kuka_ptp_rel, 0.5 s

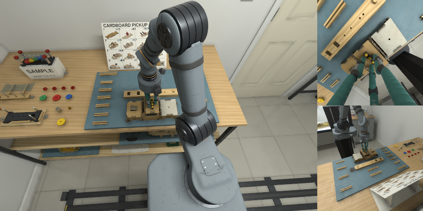R joints -12 -18 19 128 -10 38 -159, 456 177 121, 0 0 -100, 0 -100 0, 29. Torso joints 774. Base. Camera 10 165 775, 54 -3 -84, -6 -100 0

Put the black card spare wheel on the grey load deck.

PTP_REL {A1 1.35, A2 1.88, A3 -5.39, A4 -4.92, A5 -3.15, A6 12.38, A7 1.64}
GRIP(60.3)
